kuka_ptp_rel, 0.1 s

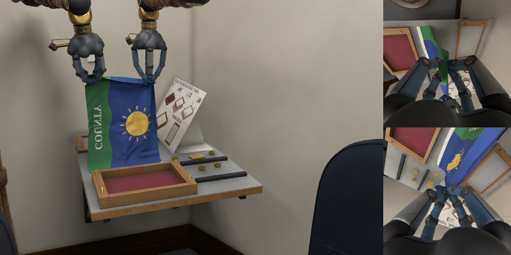R joints 83 86 -98 128 82 -86 20, 498 -412 348, 0 1 -100, 90 43 0, 0, tips 0 -5 178, 12 0 179, 5 12 177, -11 2 180. L joints -13 85 -98 115 71 -98 30, 367 -235 349, 29 6 -96, 13 99 10, 4, tips 0 12 174, 10 -1 174, 1 -12 174, -10 1 173. Torso joints 505. Base. Camera -886 -980 587, 92 26 -29, 28 -96 1

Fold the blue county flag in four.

R: PTP_REL {A1 -0.50, A2 -0.39, A3 -0.35, A4 -0.45, A5 -0.43, A6 0.22, A7 -0.04}
L: PTP_REL {A1 -0.02, A2 -0.14, A3 -0.54, A4 -0.33, A5 -0.17, A6 -0.22, A7 -0.32}
L: GRIP(0.0)
